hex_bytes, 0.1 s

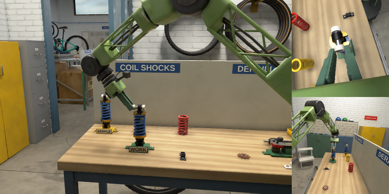R -52 255 940, 63 77 -7, -12 0 -99, 21. Base. Camera 429, 0 21 98, 100 0 0

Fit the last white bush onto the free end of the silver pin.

7FB7F57F9808821807E54800800800
